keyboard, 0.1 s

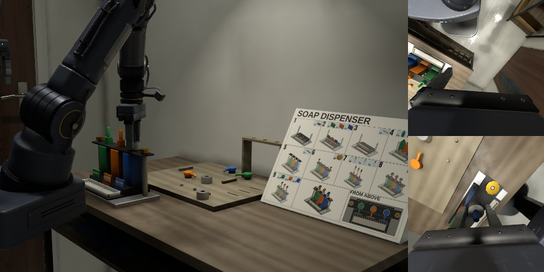R -209 251 1394, 0 100 0, -19 0 -98, 44. L -641 68 1445, 0 100 0, -93 0 37, 110. Base. Camera 1192, 0 16 99, 100 0 0

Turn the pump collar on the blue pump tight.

R> s1 x19
